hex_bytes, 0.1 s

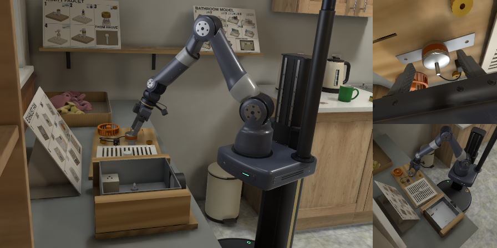R -202 532 1517, -41 91 -8, 19 0 -98, 80. Base. Camera 593, 2 31 95, 100 -6 0

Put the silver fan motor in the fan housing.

808805864800800800463800800800
